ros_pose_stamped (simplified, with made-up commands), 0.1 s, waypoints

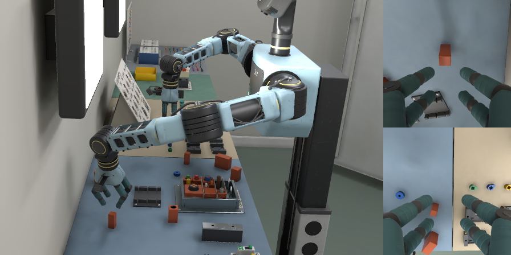R 379 -321 1051, 0 0 -100, 0 -100 0, 37, tips 19 -27 131, 19 27 131, -19 27 131, -19 -27 131. L 552 172 971, -8 -24 -97, 95 -30 0, 32, tips 19 24 131, 19 -24 131, -19 -24 131, -19 24 131. Base. Camera 436 1490 1722, -8 -93 -36, -100 6 6
right_pose: {position: {x: 0.3792, y: -0.3214, z: 1.0511}, orientation: {x: 1.000, y: -0.002, z: -0.001, w: 0.000}}
right_gripper: {position: 0.0374}
right_thumb: {thumb_x: 0.0187, thumb_y: -0.0267, thumb_z: 0.1306}
right_index: {index_x: 0.0186, index_y: 0.0269, index_z: 0.1309}
right_middle: {middle_x: -0.0186, middle_y: 0.0266, middle_z: 0.1312}
right_ring: {ring_x: -0.0186, ring_y: -0.0268, ring_z: 0.1310}
left_pose: {position: {x: 0.5518, y: 0.1720, z: 0.9707}, orientation: {x: 0.799, y: 0.587, z: -0.104, w: 0.075}}
left_gripper: {position: 0.0322}
left_thumb: {thumb_x: 0.0185, thumb_y: 0.0242, thumb_z: 0.1312}
left_index: {index_x: 0.0186, index_y: -0.0242, index_z: 0.1312}
left_middle: {middle_x: -0.0186, middle_y: -0.0239, middle_z: 0.1312}
left_ring: {ring_x: -0.0186, ring_y: 0.0242, ring_z: 0.1309}
base: {forward: 0.0000, left: 0.0000, turn_left: 0.000}

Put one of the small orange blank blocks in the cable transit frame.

right_pose: {position: {x: 0.3793, y: -0.3223, z: 1.0508}, orientation: {x: 1.000, y: -0.002, z: -0.001, w: 0.000}}
right_gripper: {position: 0.0380}
right_thumb: {thumb_x: 0.0187, thumb_y: -0.0269, thumb_z: 0.1306}
right_index: {index_x: 0.0186, index_y: 0.0270, index_z: 0.1310}
right_middle: {middle_x: -0.0186, middle_y: 0.0259, middle_z: 0.1306}
right_ring: {ring_x: -0.0186, ring_y: -0.0280, ring_z: 0.1302}
left_pose: {position: {x: 0.5487, y: 0.1726, z: 0.9331}, orientation: {x: 0.800, y: 0.586, z: -0.106, w: 0.076}}
left_gripper: {position: 0.0321}
left_thumb: {thumb_x: 0.0187, thumb_y: 0.0239, thumb_z: 0.1316}
left_index: {index_x: 0.0186, index_y: -0.0241, index_z: 0.1316}
left_middle: {middle_x: -0.0186, middle_y: -0.0240, middle_z: 0.1314}
left_ring: {ring_x: -0.0186, ring_y: 0.0238, ring_z: 0.1305}
base: {forward: -0.0005, left: 0.0000, turn_left: 0.000}
